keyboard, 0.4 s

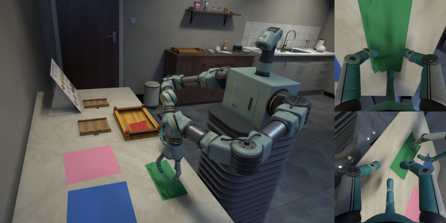R 80 616 948, 14 71 -69, -80 -33 -51, 50, tips 0 -33 146, 28 17 146, -28 16 146. L 74 638 755, -1 100 1, 59 0 81, 60, tips 0 38 147, 33 -19 146, -33 -19 146. Base. Camera 693, 4 43 90, 100 -9 0

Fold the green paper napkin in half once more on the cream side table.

R> d37 f4 w7 k9 q22 j20 L> x1
